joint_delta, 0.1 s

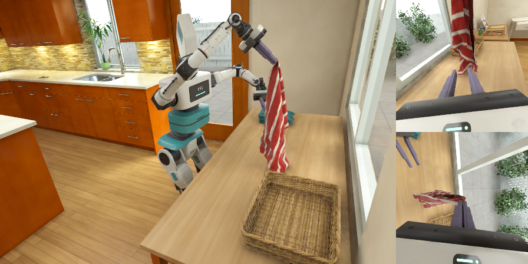R joints 127 10 -75 52 92 -87 -43, 604 -17 1353, 63 32 -71, 77 -9 64, 2. L joints 109 81 -117 119 -46 20 -49, 512 196 1025, 57 -73 -38, -78 -62 0, 33. Torso joints 331. Base. Camera 1033 -1164 1558, -57 71 -42, 80 59 -8

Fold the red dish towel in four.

R508487500480503474411498 B500500500
